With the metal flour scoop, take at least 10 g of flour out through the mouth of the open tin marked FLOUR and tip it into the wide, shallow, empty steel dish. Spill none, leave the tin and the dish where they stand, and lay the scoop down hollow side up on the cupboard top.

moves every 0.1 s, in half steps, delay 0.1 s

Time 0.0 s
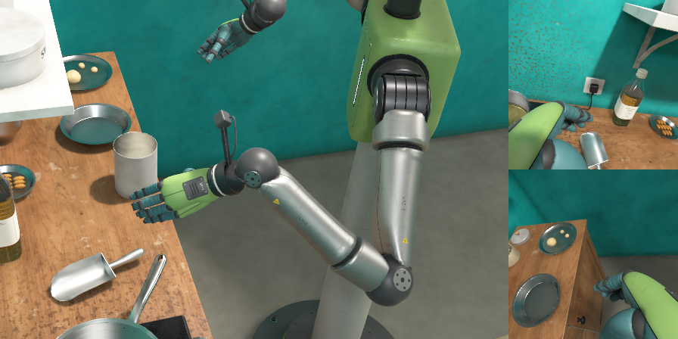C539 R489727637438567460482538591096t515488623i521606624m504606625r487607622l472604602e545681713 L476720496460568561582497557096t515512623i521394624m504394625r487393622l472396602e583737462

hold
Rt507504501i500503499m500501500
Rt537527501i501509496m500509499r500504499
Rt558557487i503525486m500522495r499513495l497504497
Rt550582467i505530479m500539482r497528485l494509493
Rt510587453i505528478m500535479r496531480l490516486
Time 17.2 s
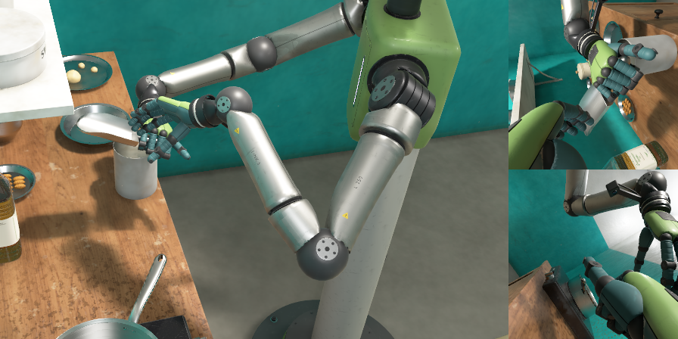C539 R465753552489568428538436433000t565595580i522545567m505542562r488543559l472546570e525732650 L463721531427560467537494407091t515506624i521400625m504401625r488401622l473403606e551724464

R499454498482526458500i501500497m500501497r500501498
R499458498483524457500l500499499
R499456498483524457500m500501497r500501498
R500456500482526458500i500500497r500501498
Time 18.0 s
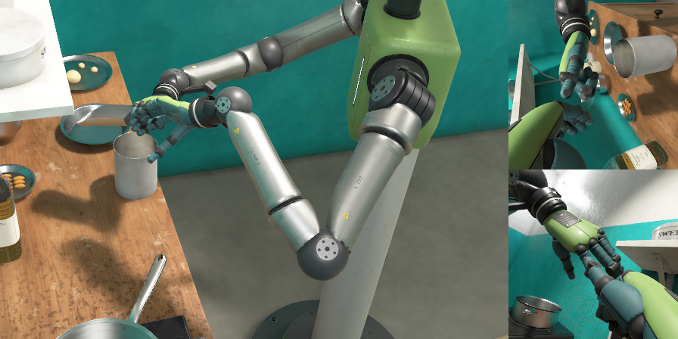C539 R466733551498551414463420453000t566595580i523543565m505540558r488541555l472545568e532738662 L463721531427560467536494407091t515506624i521400625m504401625r488401622l473403606e551724464

R500456497483524460500m500501497r500501498
R502456496483524457500i500500497
R503454497483526457500m500501497r500501498l500500499
R502456499483526460500
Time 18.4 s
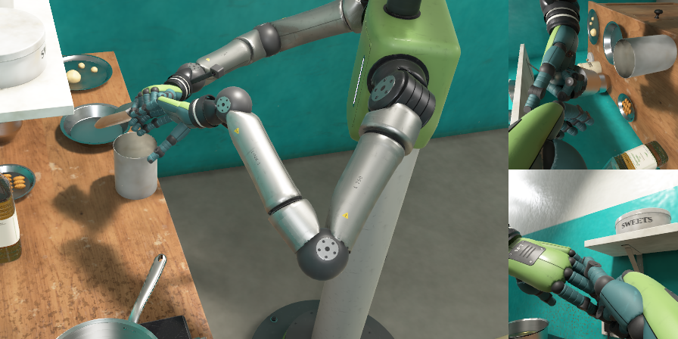C539 R466723550497540408431433473000t566595580i522542563m505539556r488540553l472545567e529731670 L463721531427560467537493407091t515506624i521400625m504401625r488401622l473403606e551724464

R502458499485524459500r500501498
R500460497485524459500i500501497r500501498l500500499e475434510
R500464497487522462500e482454499
R503474497491516473500r500501498
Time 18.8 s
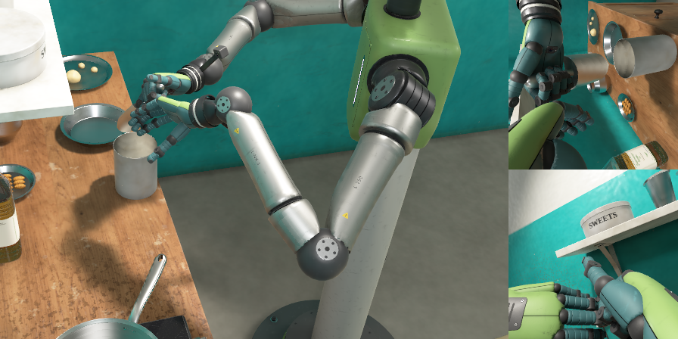C539 R466713550490530405410456495000t566595580i522542562m505539555r488540552l472545566e523715675 L463721531427560467537493407091t515506624i521400625m504401625r488401622l473403606e551724464

R502482499495510484500t498501500i500501497l499500499
R500490500498504491500r500501498
hold
R500498500i500501497r500501498l500500499
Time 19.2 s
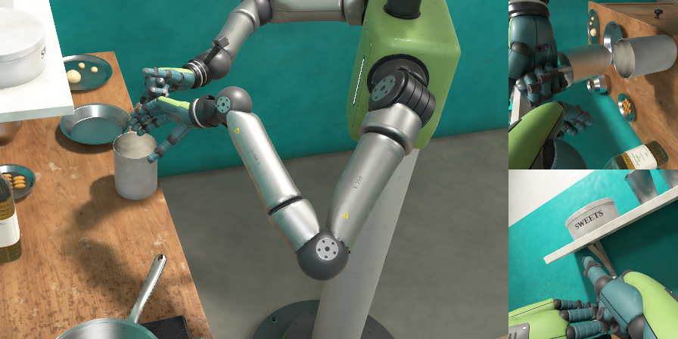C539 R466710550488527405406467503000t566595580i522541562m505539555r488540550l471545565e521711675 L463721531427560467537493407091t515506624i521400625m504401625r488401622l473403606e551724464

hold
R500500500500500500500
R494500505496500498500i500501497r500501498l500500499
R487502513490498498500
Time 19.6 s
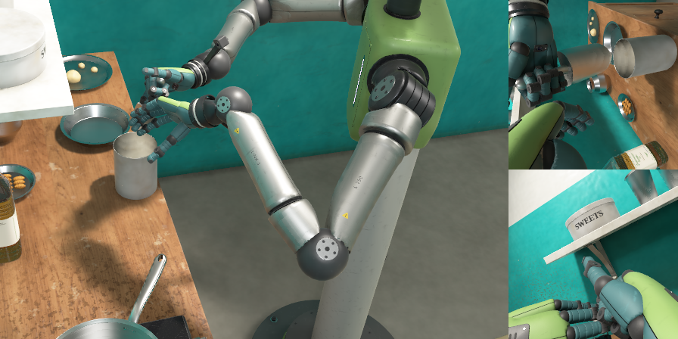C539 R466710550488527404406467503000t566595580i522541561m505538554r488540550l471545565e521711675 L463721531427560467537493407091t515506624i521400625m504401625r488401622l473403606e551724464

R480508524482496494500l500500499e528566503
R474516531475496492500l500500499e542590497
R474528531478496492500r500501498e544586490
R479540525484498493500i500501497l500500499e540574486
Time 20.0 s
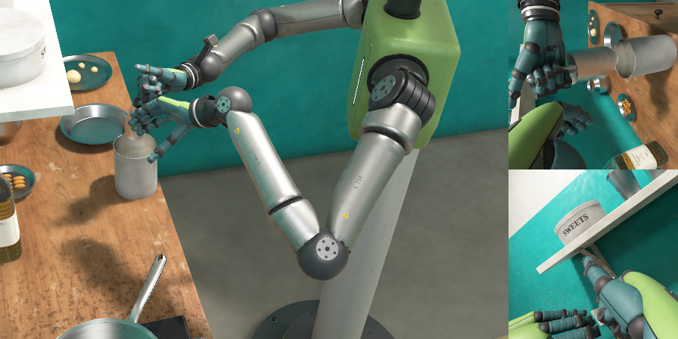C539 R461712555492513401404472504000t566595580i522541561m505538554r488539549l471544564e526723675 L463721531427560467537494407091t515506624i521400625m504401625r488401622l473403606e551724464

R485552517487500493500e537564483
R490558510491500492500l500500499
R492558506494500492500
R494554505495500494500r500501498l500500499
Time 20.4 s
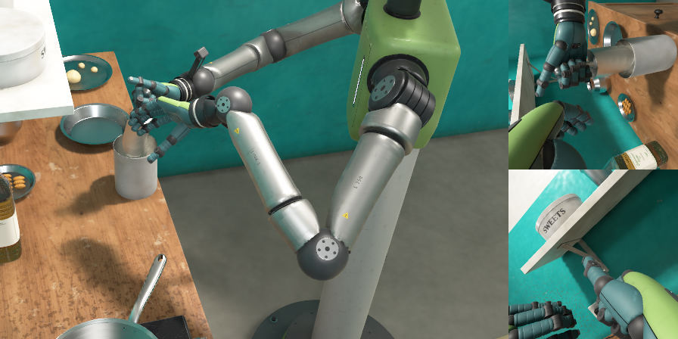C539 R458723558493505400403478506000t566595580i522541561m505538554r488539549l471544563e534737672 L463721531427560467537493407091t515506624i521400625m504401625r488401622l473403606e551724464

R495548504
R495544504497502497500l500500499
R497544503
R498542501497500497500l500500499
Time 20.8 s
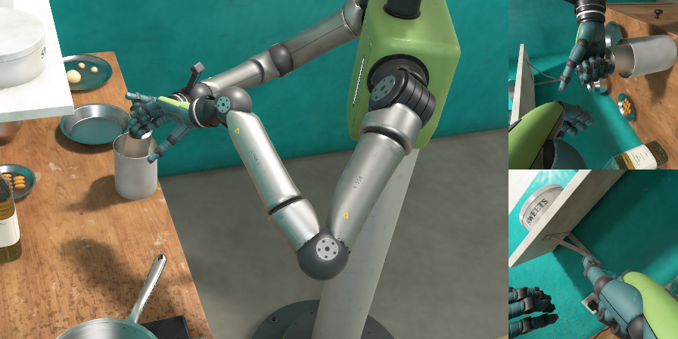C539 R457733559493502400402482507000t566595580i522541561m505538554r488539548l471544562e540745668 L463721531427560467537493407091t515506624i521400625m504401625r488401622l473403606e551724464

R497542503
R497540503l500500499
R498534501503500503500
R498524501506500508500i500501497l500500499
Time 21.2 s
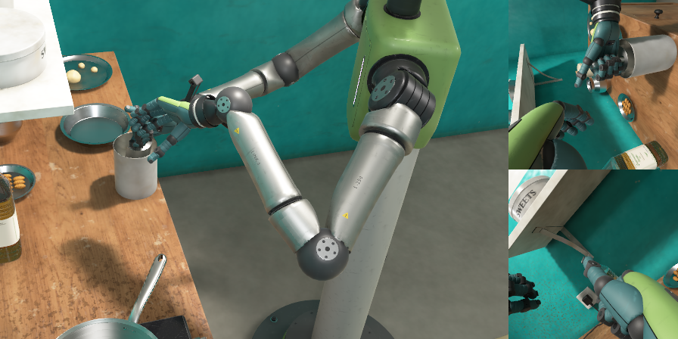C539 R457742560493502400402482507000t566595580i522541560m505538554r488539548l471544562e544750664 L463721531427560467537493407091t515506624i521400625m504401625r488401622l473403606e551724464

R498518501509500511500
R500514500511500514500r500501498
R505512496515500516500l500500499
R508510494518500519500
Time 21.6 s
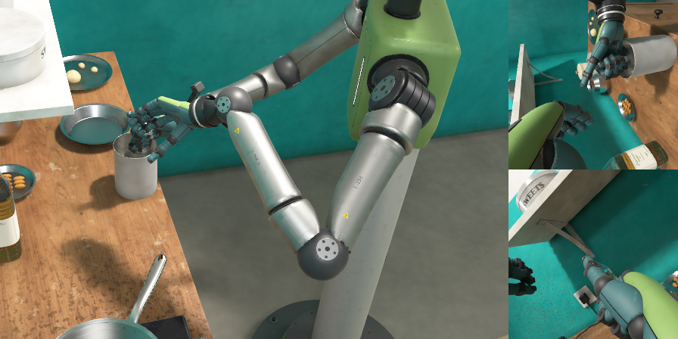C539 R457746559493509401404473505000t566595580i522541560m505538554r488539548l471543562e545751663 L463721531427560467537493407091t515506624i521400625m504401625r488401622l473403606e551724464

R512502490518500522500
R519496485519500523500
R522492480522500524500
R522490480523500525500
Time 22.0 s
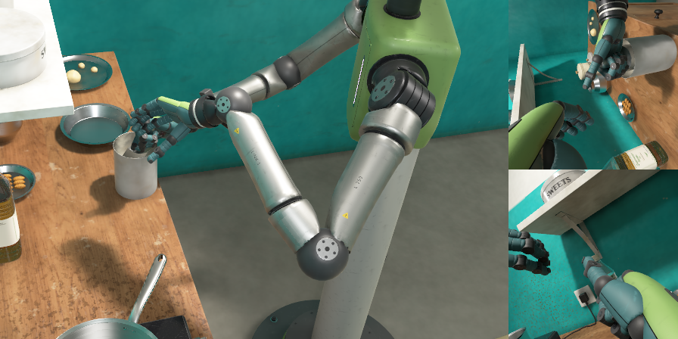C539 R460747557490521403409458500000t566595579i522541560m505538554r488539548l472543562e546752663 L463721531427560467537493407091t515506624i521400625m504401625r488401622l473403606e551724464

R525492480524500527500
R525498480525500528500
R523504481525500528500
R522510480525500528500
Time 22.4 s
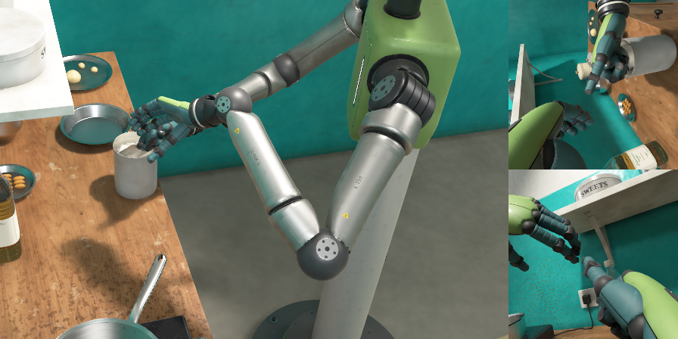C539 R465746552484535408419442492000t566595579i522541560m505538554r488539547l472543562e545751664 L463721531427560467537493407091t515506624i521400625m504401625r488401622l473403606e551724464

R520516484527500527500
R520518484527500527500
R516522487525500528500
R516526487525500528500
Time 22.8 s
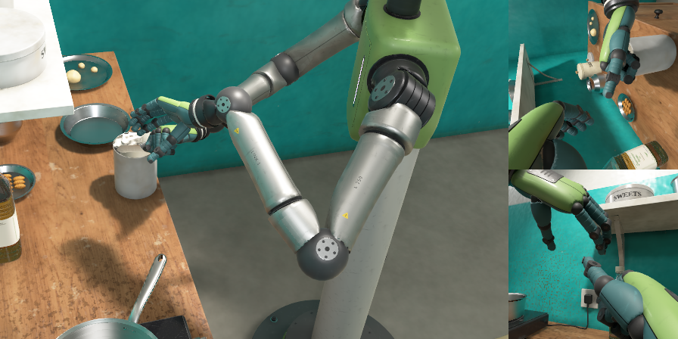C539 R470751548476547415433429480000t566595579i522541560m505538554r488539547l472543562e544750664 L463721531427560467537493407091t515506624i521400625m504401625r488401622l473403606e551724464

R512528490527500527500e490490503
R510528490527500527500e488488504
R510528490525500528500e490492500
R514528489524500527500e492492499
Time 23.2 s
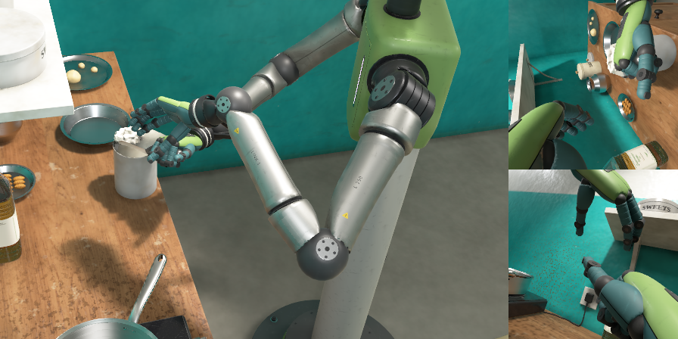C539 R472757546465556425448422466000t566595580i522541560m505538554r488539547l471543562e544750663 L463721531427560467537493407091t515506624i521400625m504401625r488401622l473403606e551724464

R516526487524500527500e487490500
R516526487525500528500
R511524488526500526500
R508522491523500522500
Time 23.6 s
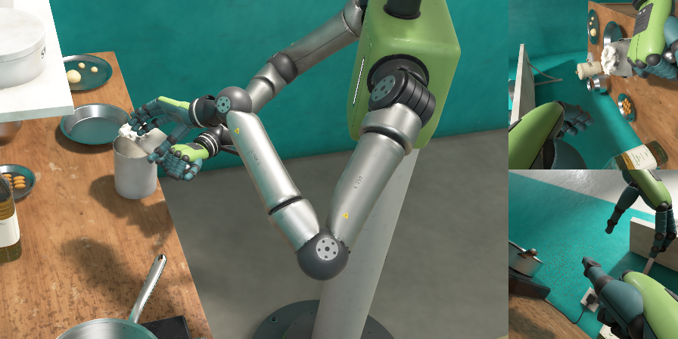C539 R474763544452560436465420451000t566595580i522541560m505538554r488539547l471543561e542749663 L463721531427560467537493407091t515506624i521400625m504401625r488401622l473403606e551724464

R505518496517498517500l500500499
R504512499512498511500
R502506499505500506500
R500502500503500503500l500500499
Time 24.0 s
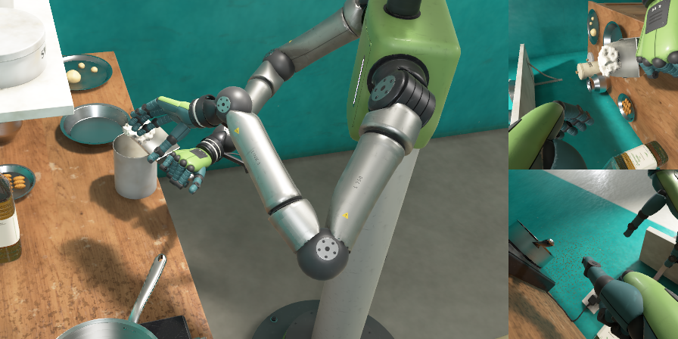C539 R475767544446561442474422442000t566595579i522541560m505538554r488539547l472543561e540746663 L463721531427560467537493407091t515506624i521400625m504401625r488401622l473403606e551724464

hold
hold
Rl500500499
hold
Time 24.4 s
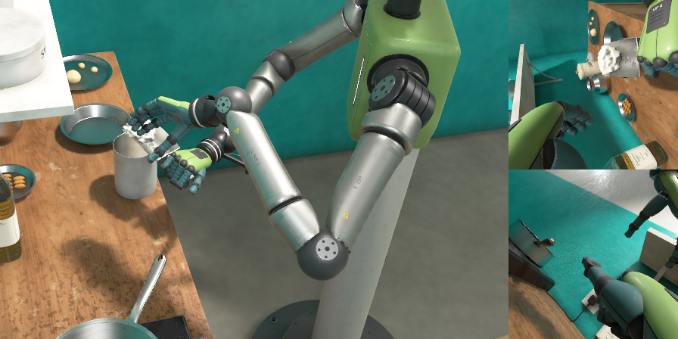C539 R475767544445561442475422442000t566595579i522541560m505538554r488539547l472543561e540747663 L463721531427560467537493407091t515506624i521400625m504401625r488401622l473403606e551724464

hold
hold
Rl500500499
hold
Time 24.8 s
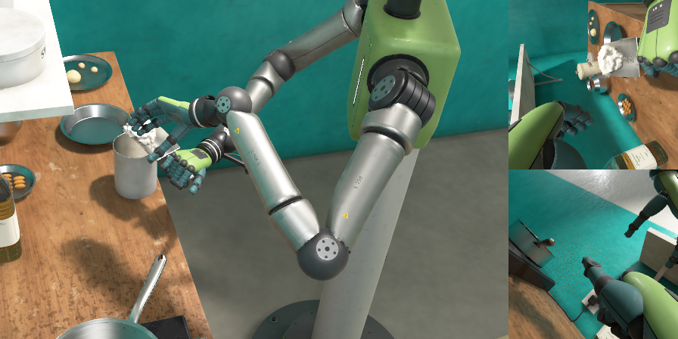C539 R475767544446561442475422442000t566595579i522541560m505538554r488539547l472542561e540747663 L463721531427560467537493407091t515506624i521400625m504401625r488401622l473403606e551724464

hold
hold
hold
hold
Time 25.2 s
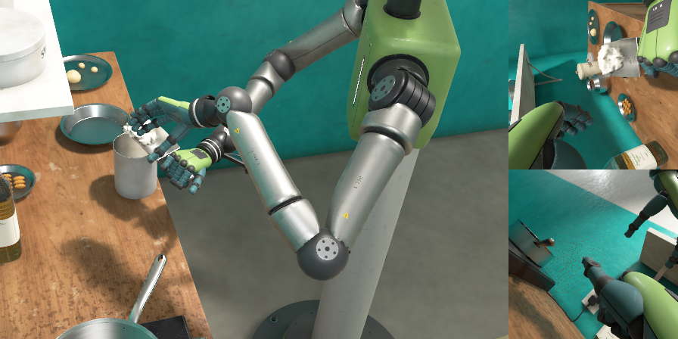C539 R475767544446561442475422442000t566595579i522541560m505538554r488539547l472542561e540747663 L463721531427560467537493407091t515506624i521400625m504401625r488401622l473403606e551724464

hold
hold
hold
hold
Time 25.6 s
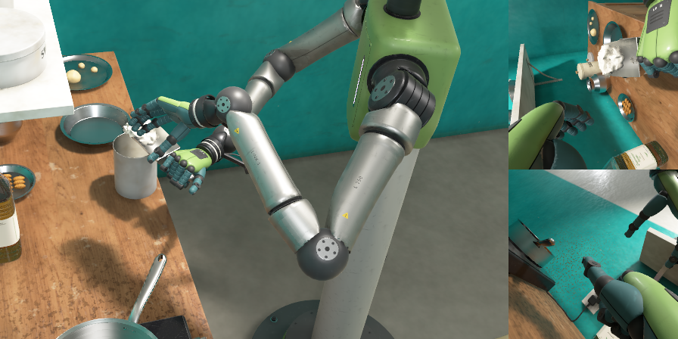C539 R475767544446561442475422442000t566595580i522541560m505538554r488539547l472542561e540747663 L463721531427560467537493407091t515506624i521400625m504401625r488401622l473403606e551724464

hold
hold
hold
hold
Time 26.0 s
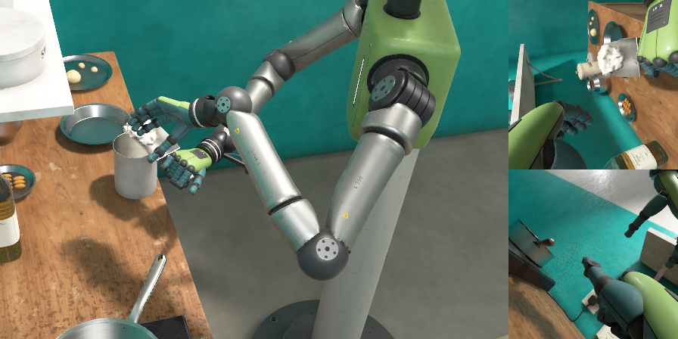C539 R475767544446561442475422442000t566595580i522541560m505538554r488539547l472542561e540747663 L463721531427560467537493407091t515506624i521400625m504401625r488401622l473403606e551724464

hold
hold
Rl500500499
hold
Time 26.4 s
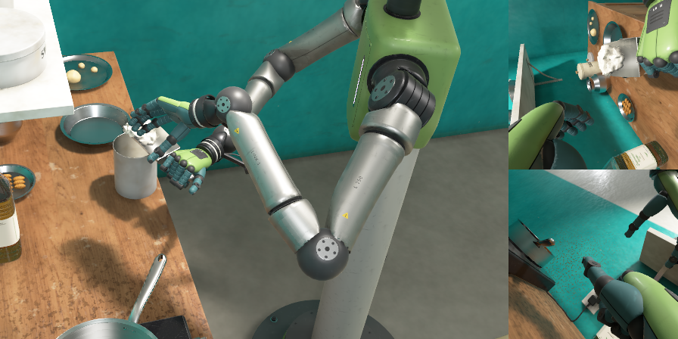C539 R475767544446561442475422442000t566595580i522541560m505538554r488539547l472542561e540747663 L463721531427560467537493407091t515506624i521400625m504401625r488401622l473403606e551724464

hold
hold
hold
hold
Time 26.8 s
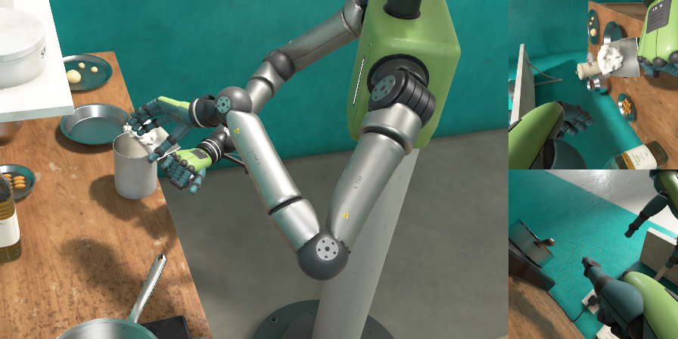C539 R475767544446561442475422442000t566595580i522541560m505538554r488539547l472542560e540747663 L463721531427560467537493407091t515506624i521400625m504401625r488401622l473403606e551724464

hold
hold
hold
hold
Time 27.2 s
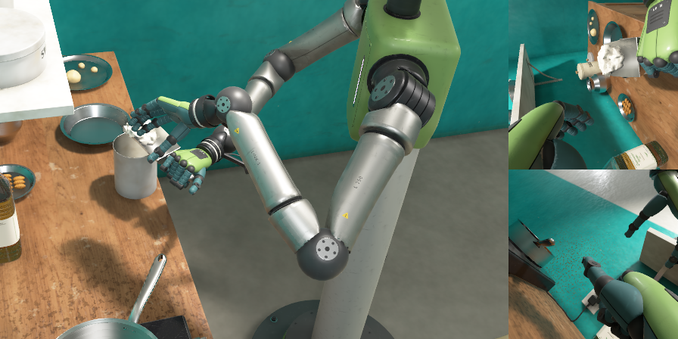C539 R475767544446561442475422442000t566595580i522541560m505538554r488539547l472542560e540747663 L463721531427560467537493407091t515506624i521400625m504401625r488401622l473403606e551724464

hold
R497496505501500502500
R493492513503498503500
R489488524505498506500
R484486534506496508500
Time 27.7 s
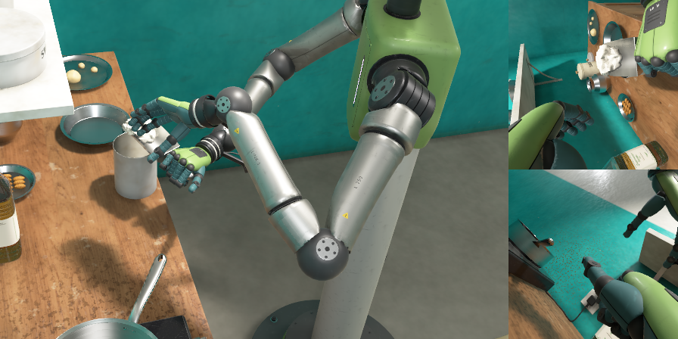C539 R474766545445561442476423442000t566595580i522541560m505538554r488539547l472542560e540746664 L463721531427560467537493407091t515506624i521400625m504401625r488401622l473403606e551724464

R478486546506494508500
R473484555505494506500
R471486562504494505500
R469492566503494503500e558548502
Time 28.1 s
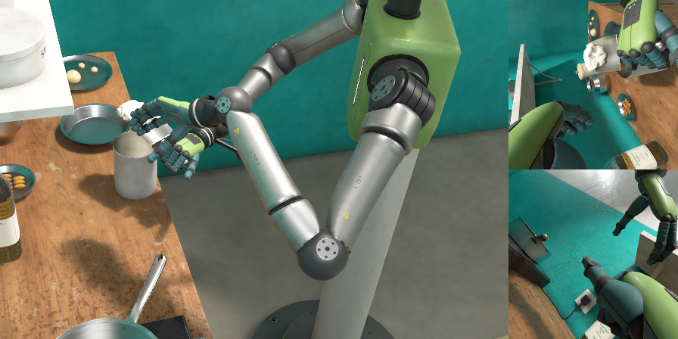C539 R470763554444560443482424438000t566595580i522541560m505538554r488539547l472542560e541745670 L463721531427560467536494407091t515506624i521400625m504401625r488401622l473403606e551724464

R465498572500494500500e558548492
R465502574499494498500e536526500
R465498574499494498500
R467498573499494498500
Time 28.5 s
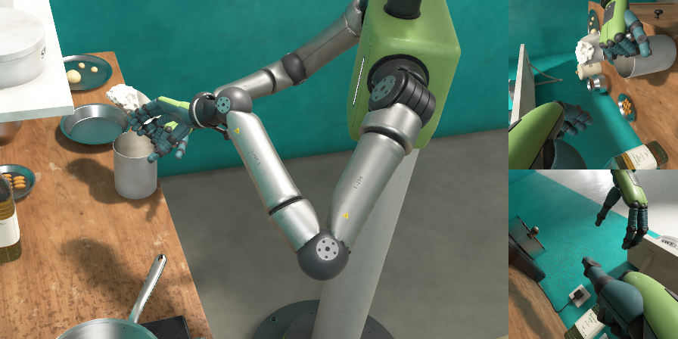C539 R463762570447559440486424437000t566595580i522541560m505538554r488539547l472542560e552753671 L463721531427560467536494407091t515506624i521400625m504401625r488401622l473403606e551724464

R467502570496494495500
R469508566495494491500
R471512559493496488500
R474518554489496483500
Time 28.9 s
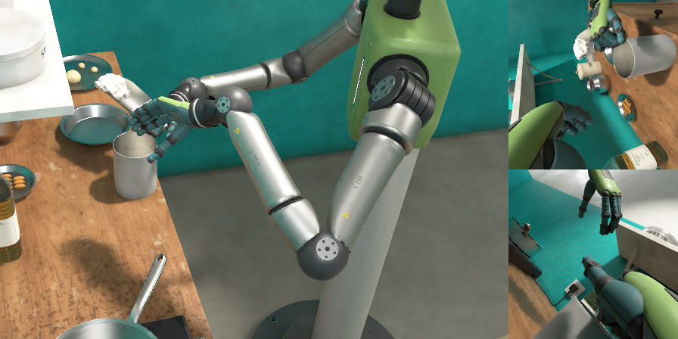C539 R456762585452560435486422439000t566595580i522541560m505538554r488539547l472542560e552753673 L463721531427560467537493407091t515506624i521400625m504401625r488401622l473403606e551724464

R480522542485498479500
R481520531484500474500
R484516518482504471500
R485510510481506469500
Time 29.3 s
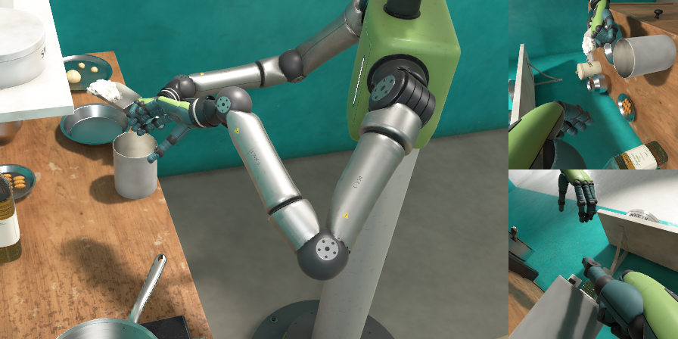C539 R451766595463559428474419448000t566595580i522541560m505538554r488539547l472542560e551752673 L463721531427560467537493407091t515506624i521400625m504401625r488401622l473403606e551724464

R484498500479508471500
R481484495478510469500
R478474495475512469500
R473466496475514469500
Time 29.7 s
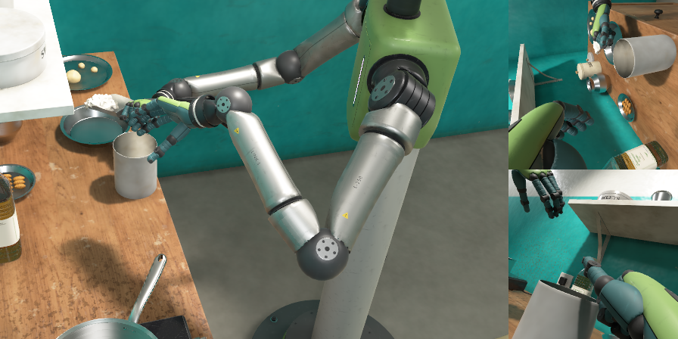C539 R448766595472553420452420464000t566595580i522541560m505538554r488539547l472542560e549751670 L463721531427560467537493407091t515506624i521400625m504401625r488401622l473403606e551724464

R469458497476516470500
R466452502473516470500
R463450509472516471500l500500499
R460448511470516473500
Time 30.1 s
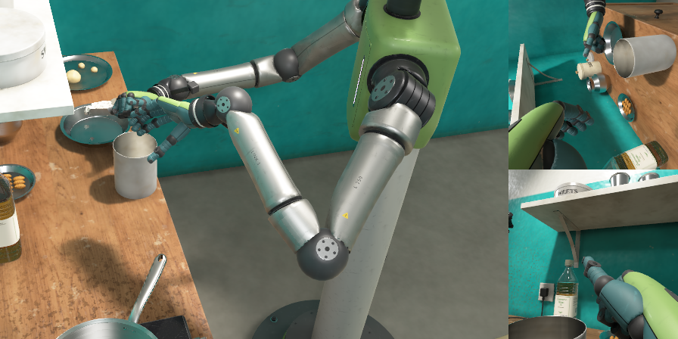C539 R441756594475542413430429486000t566595580i522541560m505538554r488539547l472542560e547750670 L463721531427560467537493407091t515506624i521400625m504401625r488401622l473403606e551724464

R460446514470514473500
R460450517470514473500
R458452524470516475500
R457456527468516477500l500500499
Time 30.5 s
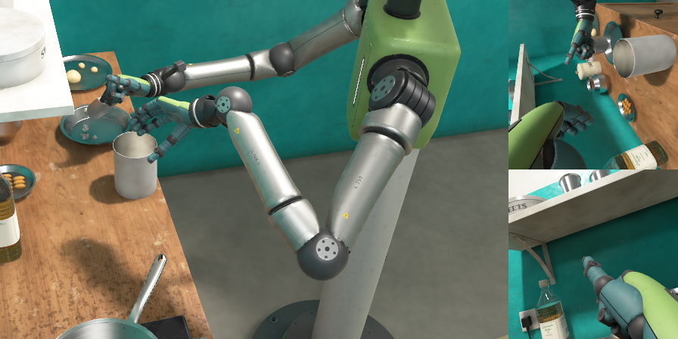C539 R432745597472526408416446510000t566595580i522541560m505538554r488539547l472542560e543746671 L463721531427560467537493407091t515506624i521400625m504401625r488401622l473403606e551724464

R457462532467514475500
R458468537467514475500
R458474544467516478500
R460478545465516479500l500500499
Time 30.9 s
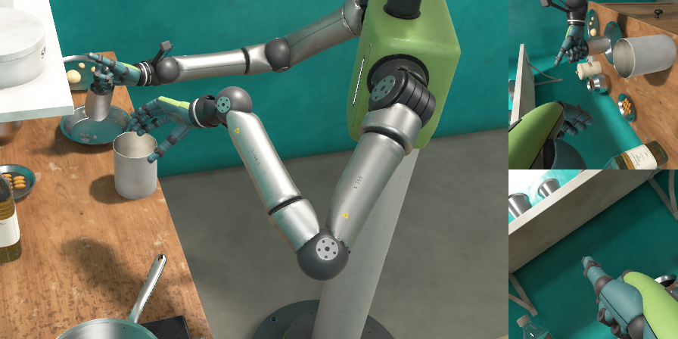C539 R423735604465508407410468530000t566595580i522541560m505538554r488539547l472542560e539743671 L463721531427560467537493407091t515506624i521400625m504401625r488401622l473403606e551724464

R461484550465516479500
R463488550464514480500
R467496552462514482500
R470500555462516482500l500500499
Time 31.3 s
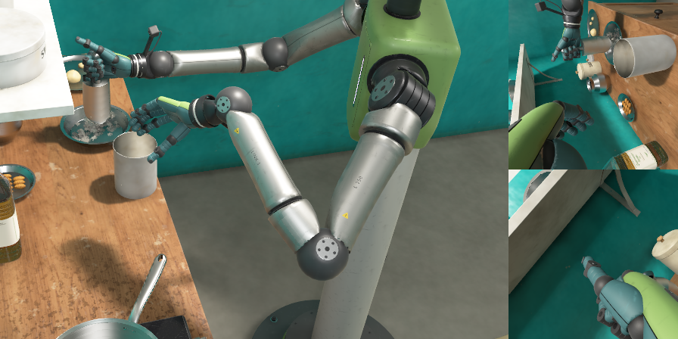C539 R414731615455489411411493546000t566595580i522540560m505538554r488539547l472542560e538742669 L463721531427560467537493407091t515506624i521400625m504401625r488401622l473403606e551724464

R472506558463516483500
R476506556465514485500
R479508548470512488500
R485508538477510490500
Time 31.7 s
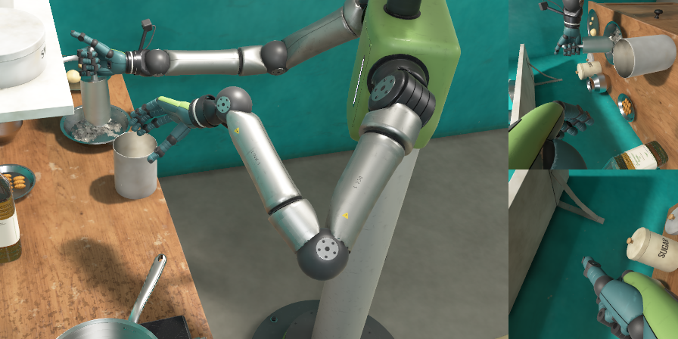C539 R407731628443471423418518554000t566595580i522540560m505538554r488539547l472541559e537743666 L463721531427560467537493407091t515506624i521400625m504401625r488401622l473403606e551724464

R492504519485506494500
R501500504497502500500
R511498481512496506500
R521496462526490510500
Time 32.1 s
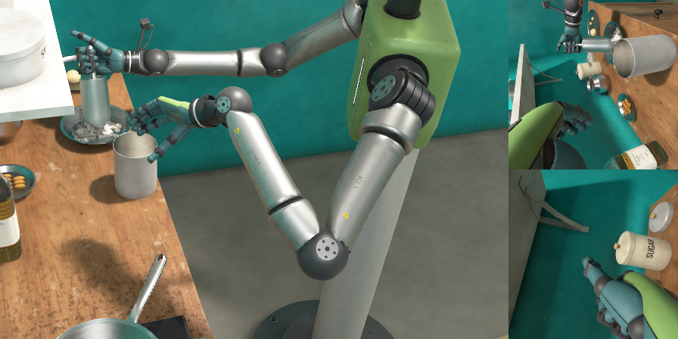C539 R405731633439465429421528555000t566595580i522540560m505538554r488539547l472541559e537743664 L463721531427560467537493407091t515506624i521400625m504401625r488401622l473403606e551724464

R530494442539486517500
R536492430548482521500l500500499
R542494425552480523500
R545498428553480527500
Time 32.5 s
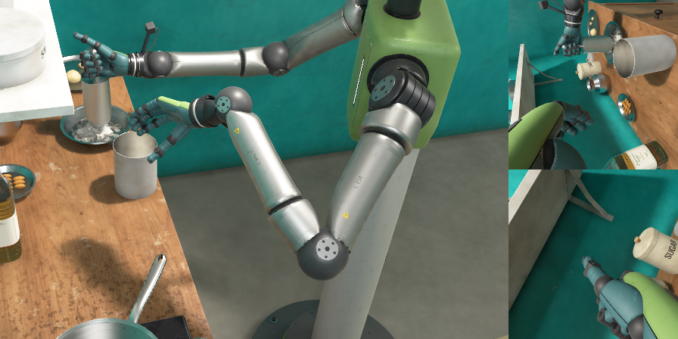C539 R412731621450480416414503551000t566595580i522540560m505538554r488539547l472541559e538743668 L463721531427560467537494407091t515506624i521400625m504401625r488401622l473403606e551724464

R548506433552480530500e501490527
R551516439551480531500
R554530452549480532500
R557540459548480534500
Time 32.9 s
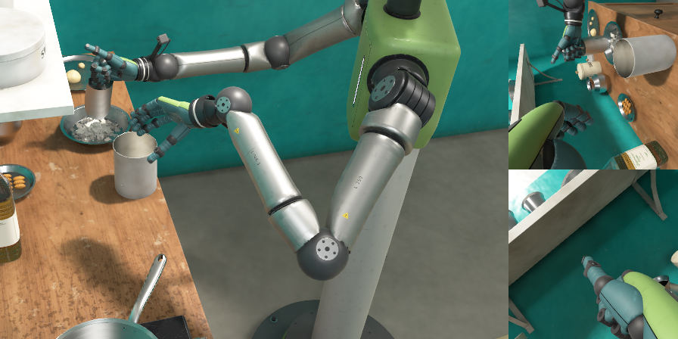C539 R423734606464506407411467532000t566595580i522540560m505538554r488539547l472541559e539742673 L463721531427560467537493407091t515506624i521400625m504401625r488401622l473403606e551724464

R558546464547480536500
R558546466544480536500
R549540471538484531500
R540532476532486523500
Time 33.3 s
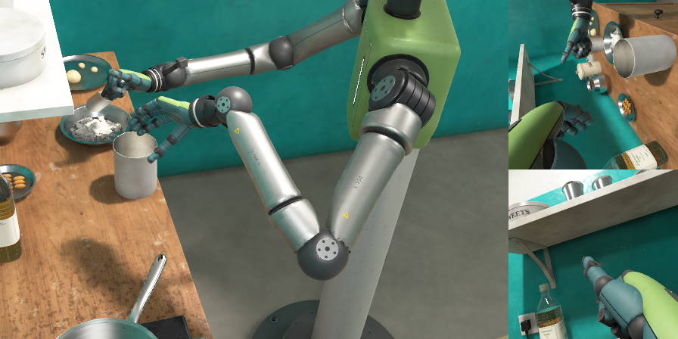C539 R436744597472531409422438503000t566595580i522540560m505538554r488539547l472541559e543744676 L463721531427560467537494407091t515506624i521400625m504401625r488401622l473403606e551724464

R529524482524490517500
R518514491514494512500
R509506495508496507500
R502500499
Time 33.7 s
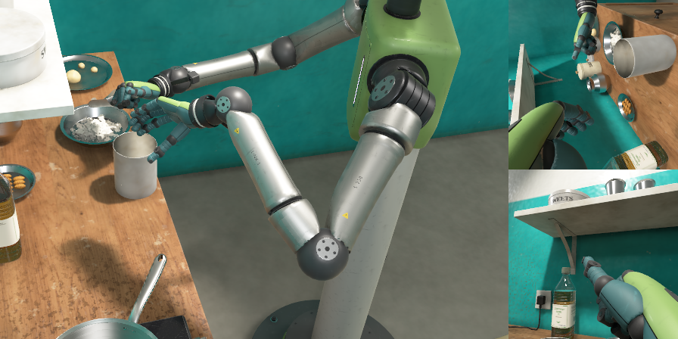C539 R442750593474543414431429485000t566595580i522540560m505538554r488539547l472541559e545745677 L463721531427560467537493407091t515506624i521400625m504401625r488401622l473403606e551724464

hold
R500500500
hold
hold
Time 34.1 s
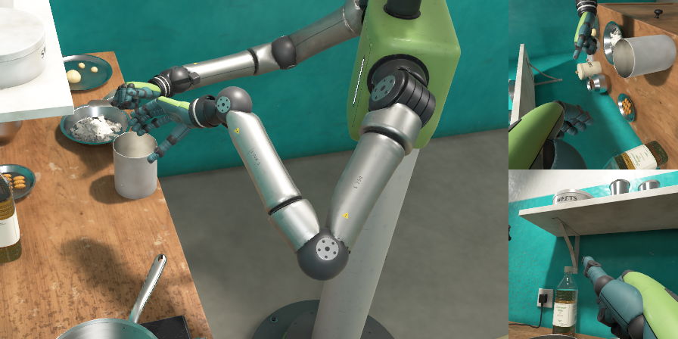C539 R443750593474544414432428484000t566595580i522540560m505538554r488539547l472541559e544744677 L463721531427560467537493407091t515506624i521400625m504401625r488401622l473403606e551724464

hold
hold
R504496486504498502500 L499492496
R512490467507496502500 L500482490
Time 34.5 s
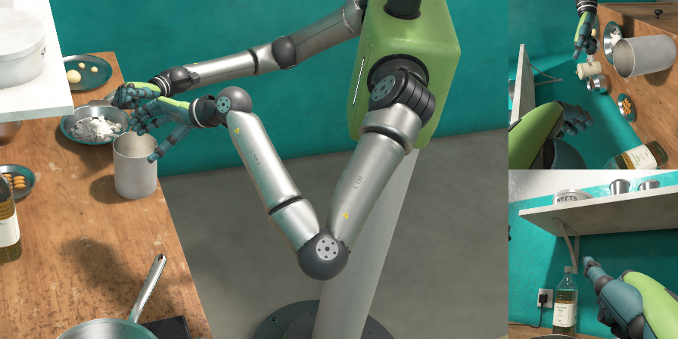C539 R443751593474544414432428484000t566595580i522540560m505538554r488539547l472541559e544744677 L463721531427560467537493407091t515506624i521400625m504401625r488401622l473403606e551724464

R520484442511494504500 L499470483
R528480423516492507500 L498458478
R534478408518490509500 L497452474
R536480401518488509500 L498452476
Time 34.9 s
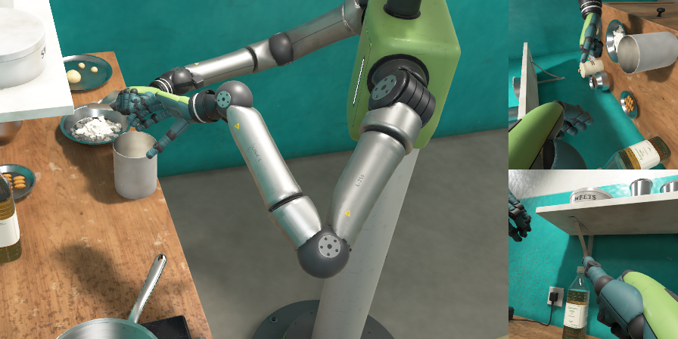C539 R447748582476550417436428475000t566595580i522540560m505538554r488539547l472541559e540741677 L463714528427560467536494407091t515506624i521400625m504401625r488401622l473403606e550720462

R538486400520488509500 L499464483499500498500
R538492400520488509500 L498476488
R538496397520488509500 L498488494
R538498397520488509500
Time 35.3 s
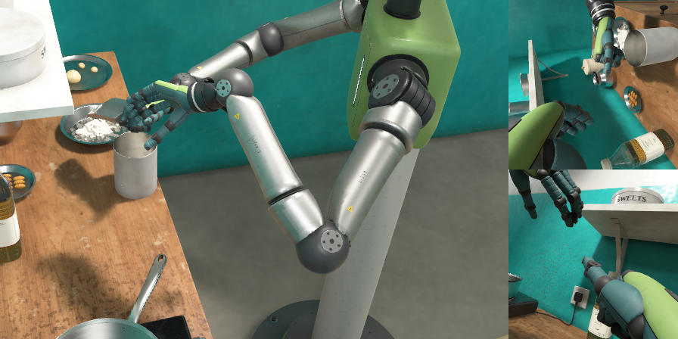C539 R455745560480559422443428460000t566595580i522540560m505538554r488539547l472541559e530731672 L463706524427560467536493407091t515506624i521400625m504401625r488401622l473403606e549716461

R536500401520488509500
R534506408519490508500
R530526422516492507500
R524550437513494507500
